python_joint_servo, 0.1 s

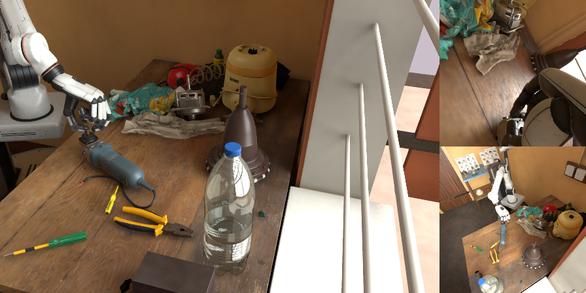R joints 67 5 104 23 56 -109, 375 -487 828, 0 -30 -96, 100 1 -1, 0, tips 24 53 155, 26 80 157, 9 62 97, -14 59 89, -30 55 81. Torso joints 239. Base. Camera 589 -1586 1511, 14 81 -56, 99 -15 3
arm.servo_j([1.171, 0.082, 1.812, 0.406, 0.986, -1.902])
arm.gripper.move(0.000)
arm.move_thumb(0.024, 0.053, 0.155)
arm.move_index(0.026, 0.080, 0.157)
arm.move_middle(0.009, 0.062, 0.097)
arm.move_ring(-0.014, 0.059, 0.089)
arm.move_little(-0.030, 0.055, 0.081)
torso.move(0.239)
base.move(0.000, 0.000, 0.000)

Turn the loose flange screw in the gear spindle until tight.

arm.servo_j([1.214, 0.163, 1.715, 0.386, 1.216, -2.198])
arm.move_thumb(0.025, 0.054, 0.155)
arm.move_index(0.026, 0.080, 0.156)
arm.move_middle(0.009, 0.062, 0.100)
arm.move_ring(-0.014, 0.059, 0.092)
arm.move_little(-0.030, 0.055, 0.083)
